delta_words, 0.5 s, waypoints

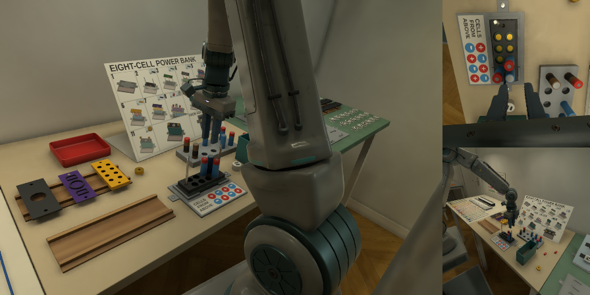R 10 344 684, 0 100 1, -73 -1 68, 23. Camera 1282, 6 48 88, 99 -12 0

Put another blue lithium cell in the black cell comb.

R right 34 up 2 away 112 tipnear 1 ccw 18 open 5
